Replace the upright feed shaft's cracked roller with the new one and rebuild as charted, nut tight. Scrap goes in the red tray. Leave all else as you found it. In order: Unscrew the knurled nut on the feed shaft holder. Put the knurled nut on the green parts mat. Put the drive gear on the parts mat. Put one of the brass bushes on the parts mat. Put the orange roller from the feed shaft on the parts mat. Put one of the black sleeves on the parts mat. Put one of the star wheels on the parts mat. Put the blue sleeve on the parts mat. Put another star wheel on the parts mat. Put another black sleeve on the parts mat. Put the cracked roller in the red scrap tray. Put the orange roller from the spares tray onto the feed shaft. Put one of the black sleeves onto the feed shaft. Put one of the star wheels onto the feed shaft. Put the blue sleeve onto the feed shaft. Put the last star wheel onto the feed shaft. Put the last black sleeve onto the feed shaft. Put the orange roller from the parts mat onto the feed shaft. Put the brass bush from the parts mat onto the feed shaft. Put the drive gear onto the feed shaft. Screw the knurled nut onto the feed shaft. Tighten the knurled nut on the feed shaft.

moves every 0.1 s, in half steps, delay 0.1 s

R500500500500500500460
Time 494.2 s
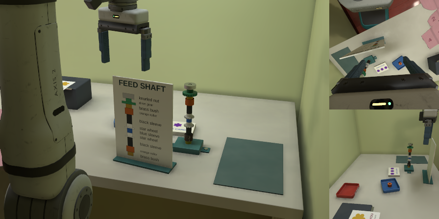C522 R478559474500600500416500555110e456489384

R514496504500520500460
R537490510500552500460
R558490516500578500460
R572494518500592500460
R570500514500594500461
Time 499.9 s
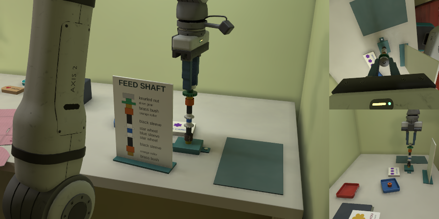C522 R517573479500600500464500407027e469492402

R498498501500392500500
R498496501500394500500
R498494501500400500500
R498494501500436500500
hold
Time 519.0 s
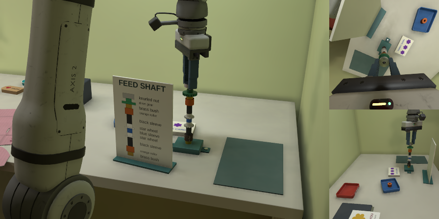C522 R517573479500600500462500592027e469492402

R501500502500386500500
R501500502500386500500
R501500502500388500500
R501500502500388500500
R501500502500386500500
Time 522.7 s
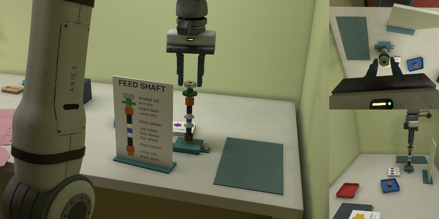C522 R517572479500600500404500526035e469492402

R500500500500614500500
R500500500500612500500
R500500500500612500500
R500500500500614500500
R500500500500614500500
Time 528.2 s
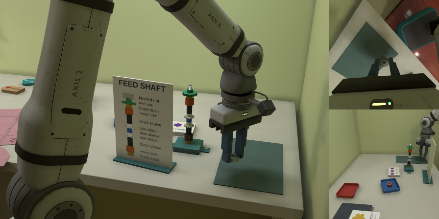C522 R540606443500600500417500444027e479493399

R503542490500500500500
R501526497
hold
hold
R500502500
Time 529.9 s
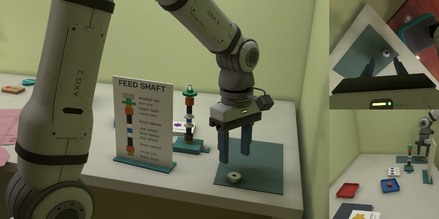C522 R541602446506600493418501443059e478493400

R473438569471496478500
R464438563468494475500
R457436559466494474500
R454434556463494472500
R449434554466494474500
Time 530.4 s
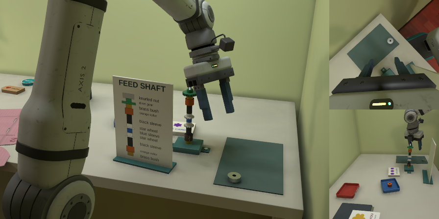C522 R533584464528590467421502439060e473494410

R445436550468494475500
R449442543471496478500
R456452538475496481500
R474472522481498488500
R491492505487498494500
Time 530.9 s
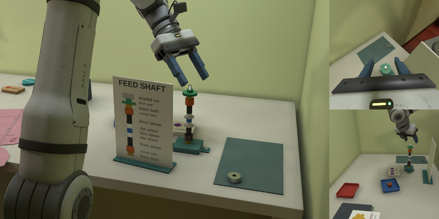C522 R519568477548569446424502435060e468498423

R501500497
hold
hold
hold
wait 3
R500516500500500500480
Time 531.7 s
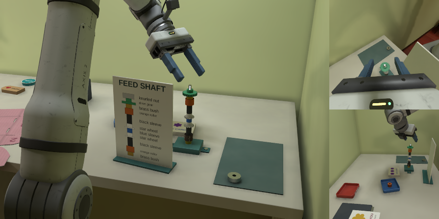C522 R518566477551564443425500434060e467499426

R500532500
R500534500
R500524500500500500460
R499514498500500500464
R500508500
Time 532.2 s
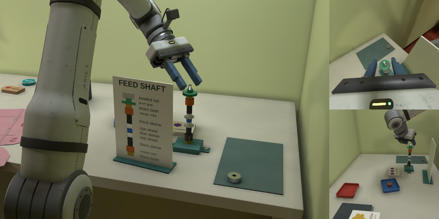C522 R518573477551564443425500434037e468500428

hold
hold
hold
R500486500
R500472500500500500495
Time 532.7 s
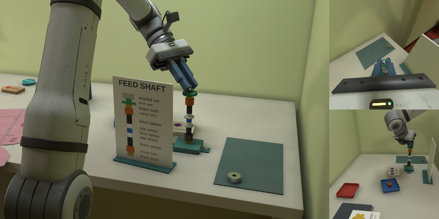C522 R518574477551564443425500434014e468500428

R500458500
R503452497500504500500
R521460488500514500500
R541480478500528500500
R560510467499542498500
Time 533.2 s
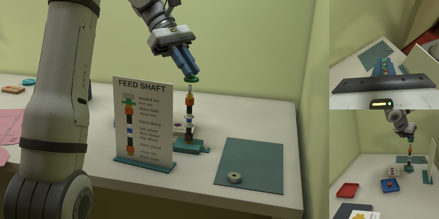C522 R520564477548565441422500437014e468499426

R566534458499552498500
R562552453498558501500
R556560453500556500500
R548568454500544500500
R541574452500532500500
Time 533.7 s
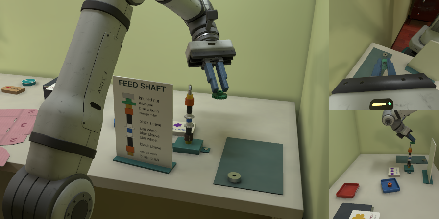C522 R536573466515564425402500480014e484507433

R530580452500524500500
R521584455500522500500
R511584458502520499500
R505582465502516499500
R502568476500510500500
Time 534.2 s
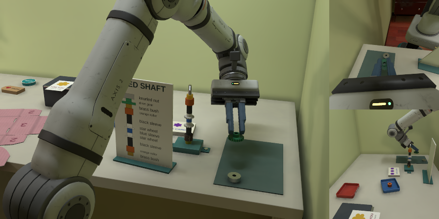C522 R544595454496564423400500505014e496513434

R502556487500506500500
R500546494
R499536498
R500520500
R500508500
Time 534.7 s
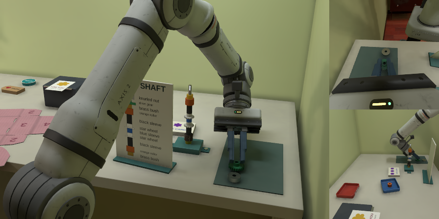C522 R544610450492564424401500510014e501517437

hold
hold
R500500500500500500522
hold
hold
hold
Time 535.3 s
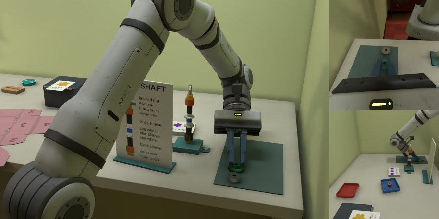C522 R544611450492564424401500510019e501518437

hold
hold
hold
hold
R498472505
R497444516500496500500
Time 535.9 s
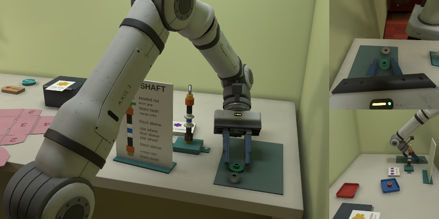C522 R544611450492564424401500510036e501518437

R492432545500482500500
R490436575500470500500
R487440591500464500500
R485442592500462500500
R477444593500460500500
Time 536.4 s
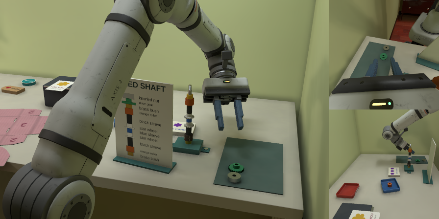C522 R541593467509565424401500488036e493515439

R467446589500458500500
R451450578500456500500
R433454565500454500500
R414466540499458498500
R407478513499466498500
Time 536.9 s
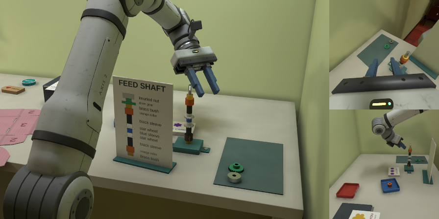C522 R528580488539564434414500449036e479513444

R423488480500474500500
R453496457501480502500
R489500455501490502500
R514500466
R521500476
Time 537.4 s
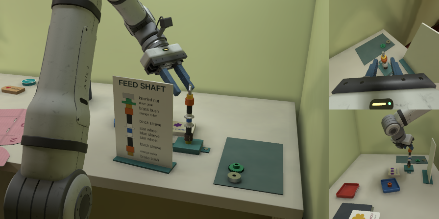C522 R515578481551564443425500434036e467503432

R517500482500500500474
R509498490
hold
R501500497
R499500498
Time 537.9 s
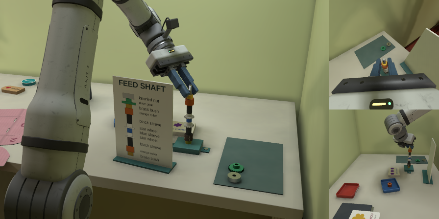C522 R518578478551564443425500434016e468501429

hold
hold
R500500500500500500495
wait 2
R500484500
R500466500
R499446498
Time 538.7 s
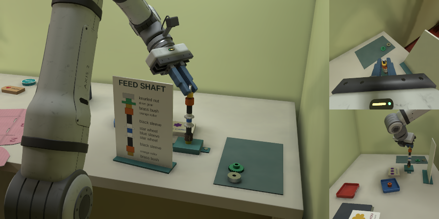C522 R518576478551564443425500434014e468501429

R505440496500502500500
R528454478500512500500
R555478456500524500500
R574508443498532501500
R577528440497536499500
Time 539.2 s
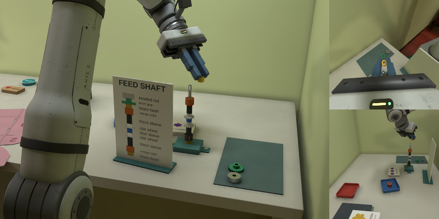C522 R526565471543565437418500443014e470499425

R575544441499536498500
R571552442500536500500
R566560446500532500500
R563568451500524500500
R557576455500520500500
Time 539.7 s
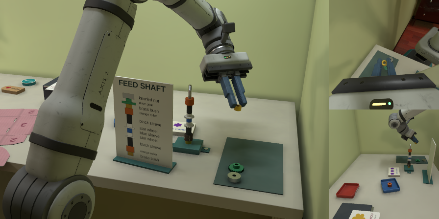C522 R546579456521564426404500473014e485504428

R550582460500518500500
R544588468499516498500
R537588473501514497500
R525578481502508499500
R513562489500504500500
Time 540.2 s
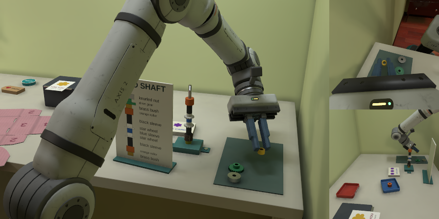C522 R558602447509564424401500488014e500513432

R505550496500502500500
R504542499
R501524497
hold
hold
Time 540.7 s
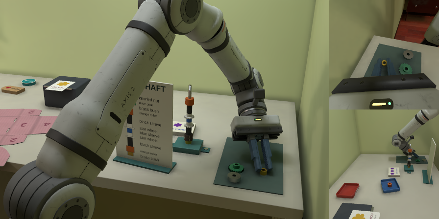C522 R559612446508564424401500489014e505519436

R500500500500500500522
hold
hold
hold
hold
hold
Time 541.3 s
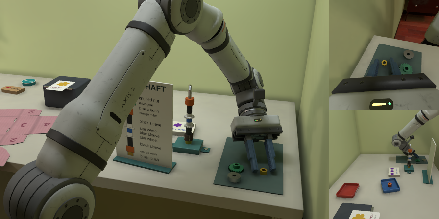C522 R559613446508564424401500489036e505519436

hold
hold
R499472503
R495444510
R483434537500490500500
R473442569500482500500
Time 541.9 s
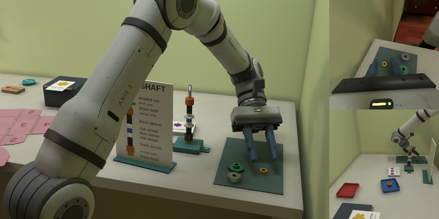C522 R558605448509564424401500488036e503517434

R465448590500476500500
R464454593500476500500
R462458591500476500500
R457460591500476500500
R447460586500472500500
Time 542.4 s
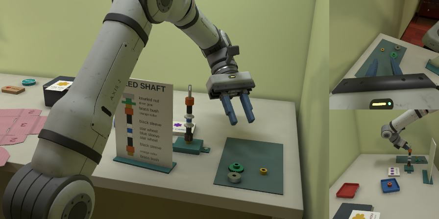C522 R549592471526564428406500467036e492515440

R438462578500470500500
R424466562500472500500
R410472546500474500500
R400478524500476500500
R402486504500480500500
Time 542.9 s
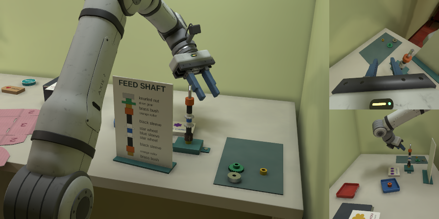C522 R528583489544564437417500444036e478512444

R425494477501484502500
R453498457501488502500
R488500453500494500500
R513500464500498500500
R521500476
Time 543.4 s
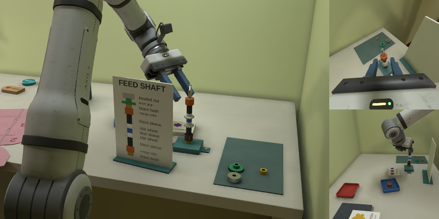C522 R515582481551564442425501434036e467504434

R516498484500500500479
R508500491
R505500496
hold
hold
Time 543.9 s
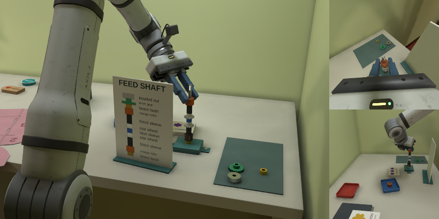C522 R518582478551564442425500434021e468502431

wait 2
R499500498500500500494
hold
R500500500
hold
R500488500
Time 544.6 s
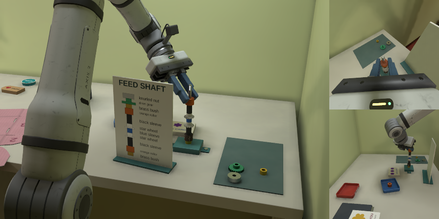C522 R518582477551564442425500434021e468502431

R500466500
R500442500
R500422500
R516430497500508500500
R544462491500524500500
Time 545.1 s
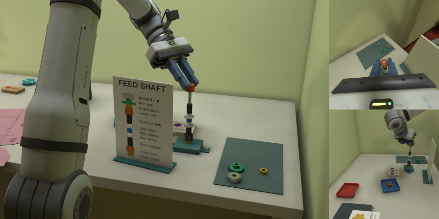C522 R518570478551564443425500434021e467500427

R570504489498536501500
R579538484498544501500
R574560477500546500500
R568574470499542498500
R557582468499534498500
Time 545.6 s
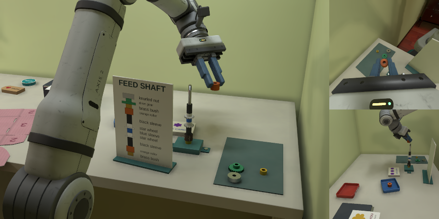C522 R535573474529565429407499462021e481507435

R545590465500524500500
R533592461502518499500
R522594461502516499500
R512586468500512500500
R507572478500508500500
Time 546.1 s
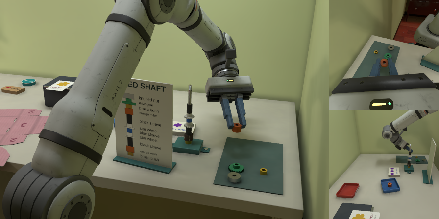C522 R546597464511564424401500485021e494516440

R502558489
R501548496502502499500
R499534498
R500514500
hold
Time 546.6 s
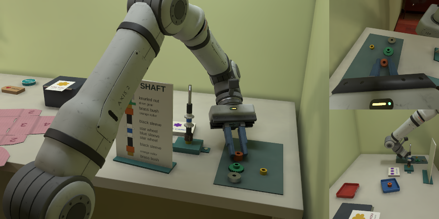C522 R547612461508564424401500489021e499521443

hold
R500500500500500500515
hold
hold
hold
hold
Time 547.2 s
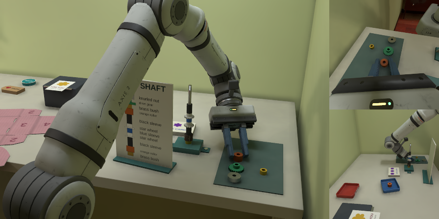C522 R547612461508564424401500489030e499521443

hold
R500500500
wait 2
R500476500
R498452507500498500500
R493444536500490500500
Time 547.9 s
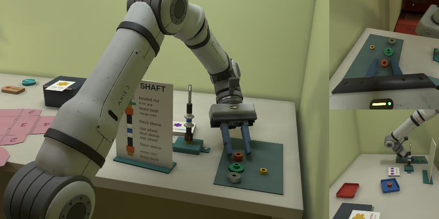C522 R547609461508564424401500489036e499521443

R487452566500482500500
R478464584500476500500
R470470584500472500500
R454470577498468501500
R440470567498466501500
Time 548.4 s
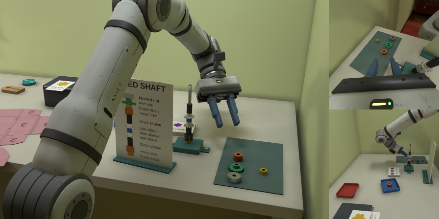C522 R541598480523564427405500469036e491520447

R428468548500466500500
R419470530502468499500
R415470510502470499500
R415474493500472500500
R438478473500478500500
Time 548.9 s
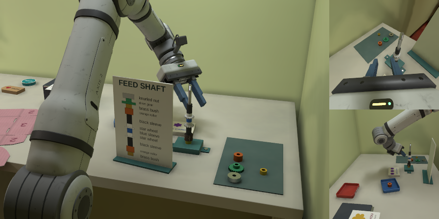C522 R520590489545564438418501442036e475513446

R466484457501484502500
R498490456501492502500
R516496465
R521500476
R517500482498500501473
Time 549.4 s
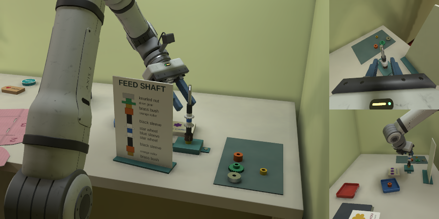C522 R516587479550565443425500434036e468504434

R509500489
hold
hold
R500500500
hold
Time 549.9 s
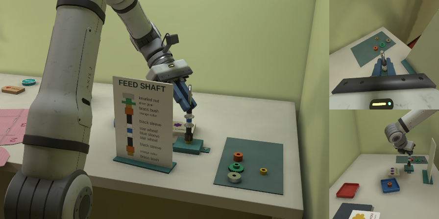C522 R518587477550564442425500434013e469503433

hold
R500500500500500500496
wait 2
R500482500
R500462500
R500440500
R500430500
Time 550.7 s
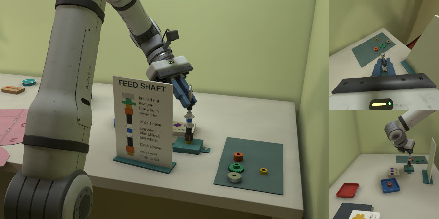C522 R518583478550564442425500434013e469502432

R500422500
R506426498499502498500
R528460497499510498500
R555502494500520500500
R571538492500524500500
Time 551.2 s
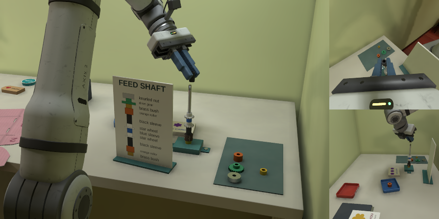C522 R520566477549564441423500436013e469500427

R574556487500526500500
R572564482500528500500
R573566477500528500500
R570566470500526500500
R566566465500524500500
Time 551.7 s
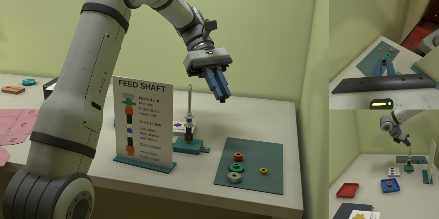C522 R540580474532564431409500458013e483509436

R563564462500526500504
R559564457499526498500
R555562451499524498500
R547560452502522499500
R535556465502516499500
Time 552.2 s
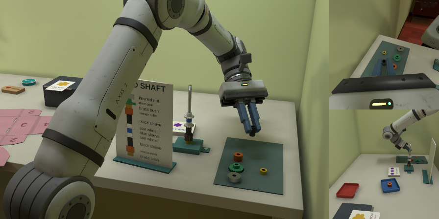C522 R557598463515564425402500481013e499519440

R520552478500510500500
R508544491
R503536497
R502522499
hold
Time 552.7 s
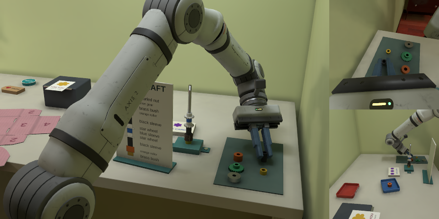C522 R562611457508564424401500489013e506525441

hold
R500502500500500500524
hold
hold
R499498498
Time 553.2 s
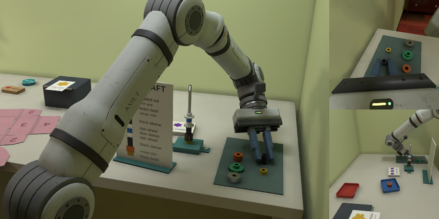C522 R562613457508564424401500489025e507526442

hold
hold
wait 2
R499474503
R497452510
R485448537502492499500
